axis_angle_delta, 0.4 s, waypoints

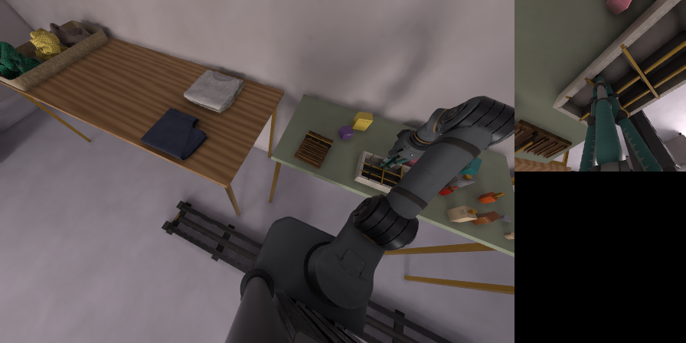R 622 -182 34, -1 0 -100, -1 -100 0, 11. Base. Camera -2 196 753, 42 20 -89, 43 -90 0

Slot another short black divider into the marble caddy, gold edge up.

position: 0.0 0.0 0.0; gripper: 2.2
base: 0.0 0.0 0.0
